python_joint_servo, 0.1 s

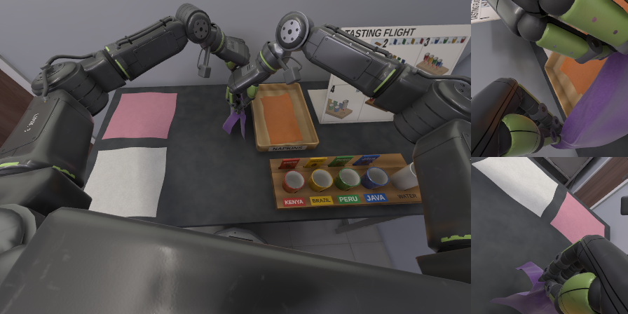R joints 84 15 -80 77 107 -69 -45, 476 60 149, 1 0 -100, -21 98 0, 0, tips 14 55 118, 21 58 126, 3 57 125, -13 53 122, -28 54 109. L joints 79 33 -74 78 82 -53 -45, 639 106 149, 44 10 -89, -22 98 0, 0, tips 14 -44 125, 24 -50 125, 4 -50 127, -13 -47 121, -28 -49 109. Torso joints 437. Base. Head 10 60. Camera 90 13 539, 49 9 -87, 17 -98 0
right.servo_j([1.464, 0.269, -1.401, 1.350, 1.872, -1.203, -0.782])
right.gripper.move(0.000)
right.move_thumb(0.014, 0.055, 0.118)
right.move_index(0.021, 0.058, 0.126)
right.move_middle(0.003, 0.057, 0.125)
right.move_ring(-0.013, 0.053, 0.122)
right.move_little(-0.028, 0.054, 0.109)
left.servo_j([1.378, 0.572, -1.293, 1.354, 1.432, -0.925, -0.782])
left.gripper.move(0.000)
left.move_thumb(0.014, -0.044, 0.125)
left.move_index(0.024, -0.050, 0.125)
left.move_middle(0.004, -0.050, 0.127)
left.move_ring(-0.013, -0.047, 0.121)
left.move_little(-0.028, -0.049, 0.109)
torso.move(0.437)
base.move(0.000, 0.000, 0.000)
head.move(0.174, 1.048)

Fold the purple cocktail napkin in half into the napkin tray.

right.servo_j([1.465, 0.268, -1.401, 1.349, 1.873, -1.204, -0.783])
right.move_thumb(0.020, 0.075, 0.105)
right.move_index(0.020, 0.036, 0.116)
right.move_middle(0.004, 0.048, 0.120)
right.move_ring(-0.013, 0.052, 0.122)
right.move_little(-0.028, 0.055, 0.109)
left.servo_j([1.378, 0.572, -1.293, 1.354, 1.432, -0.925, -0.783])
left.gripper.move(0.001)
left.move_thumb(0.017, -0.067, 0.116)
left.move_index(0.020, -0.037, 0.120)
left.move_middle(0.004, -0.043, 0.123)
left.move_little(-0.028, -0.050, 0.109)
head.move(0.173, 1.047)
